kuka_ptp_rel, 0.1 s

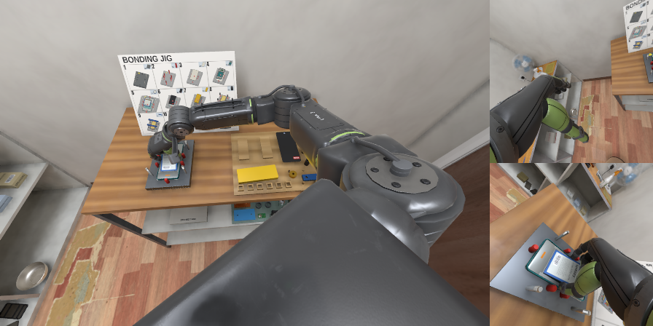R joints 68 30 -85 89 59 -47 4, 548 -42 48, 15 -10 -98, 54 84 0, 36, tips 15 12 124, 15 81 125, 6 45 63, -10 43 56, -22 42 51. L joints 126 70 -74 101 92 -105 31, 402 370 478, 0 0 -100, -100 0 0, 96, tips 15 12 123, 21 -106 124, 4 -106 125, -13 -107 122, -28 -104 102. Torso joints 424. Base. Head -37 56. Camera 80 -40 581, 44 -33 -83, -60 -80 0

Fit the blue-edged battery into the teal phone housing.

R: GRIP(38.4)
R: SET_thumb({thumb_x 0.0, thumb_y -2.8, thumb_z 0.1})
R: SET_index({index_x -0.1, index_y 2.8, index_z 0.1})
